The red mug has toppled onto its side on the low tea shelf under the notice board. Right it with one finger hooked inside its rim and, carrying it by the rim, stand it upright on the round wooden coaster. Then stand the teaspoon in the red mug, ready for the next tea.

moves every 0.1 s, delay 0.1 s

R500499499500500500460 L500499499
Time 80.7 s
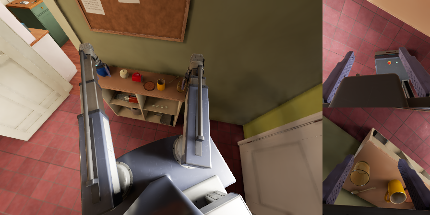C561 R553675383500600500407500464080e549612358 L388675408500600500593500536080e397612384

R500499499500508500460
R500499499500520500460 L499499499
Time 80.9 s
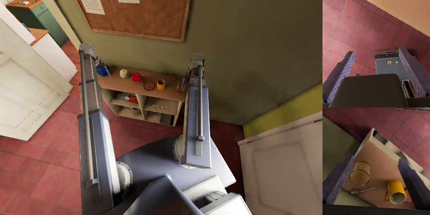C561 R553675383500600500406500465080e549612358 L388675408500600500593500536080e397612384

R500499500500535500500 L498499498
R500499500500548500460 L498499497
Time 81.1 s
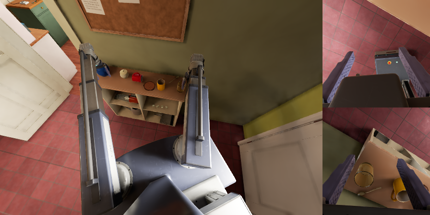C561 R553675383500600500401500487067e549612358 L388675407500600500593500536080e397612384

R500499500500556500500 L498499496
R500499499500559500500 L498499497500499500500
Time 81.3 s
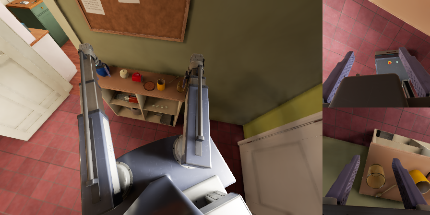C561 R553675383500600500401500514053e549612358 L388675407500600500593500536080e397612384

R500499499500556500500 L498499497
R499499499500549500500 L498499497
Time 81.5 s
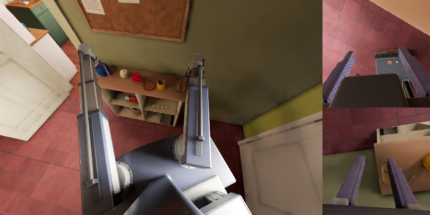C561 R553675383500600500414500551036e549612358 L387675406500600500593500536080e396612383

R492499505499536502500 L498499497
R480499514498521506500 L498499497
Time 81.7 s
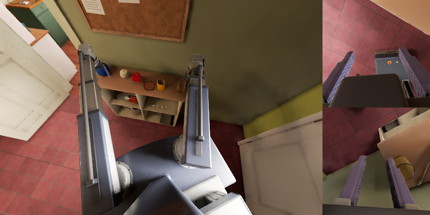C561 R553675383500600499434500575036e549612358 L387675406500600500593500537080e396612383

R467498525498512510500 L498499497
R457496533497510513500 L498499497500499500500
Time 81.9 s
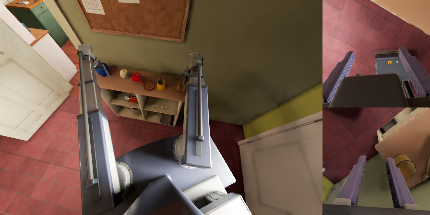C561 R546674388493600498444498583036e547612364 L386675405500600500593500537080e396612382

R451495537497511515500 L498499497
R450493539497511516500 L498499497
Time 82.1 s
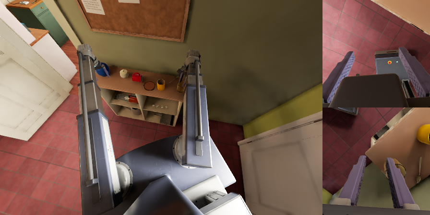C561 R540674393486599497449495586036e546612368 L386675405500600500593500537080e395612382

R450491538497511516500 L498499496
R451489538496511516500 L498499496
